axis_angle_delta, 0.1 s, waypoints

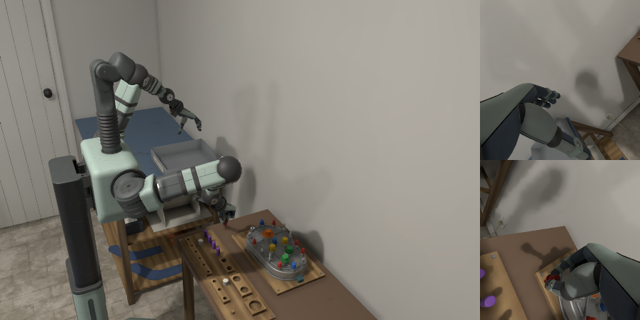R 456 -67 99, -1 0 -100, 94 34 -1, 2, tips 13 28 105, 14 48 106, 6 37 54, -9 35 49. L 462 333 347, 0 0 -100, -100 0 0, 81, tips 13 10 103, 18 -89 104, 3 -89 105, -11 -90 102. Base. Camera -140 -1276 1108, 42 78 -47, 89 -46 3

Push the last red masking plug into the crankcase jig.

right position: 9.3 -3.7 0.0; rotation: -0.45 0.26 0.86 0.3; gripper: 0.1; thumb: 0.1 0.8 -0.2; index: 0.0 -0.7 -0.2; middle: 0.0 0.0 0.0; ring: 0.0 0.0 0.0
left position: 0.1 -0.1 0.0
base: 0.0 0.0 0.0
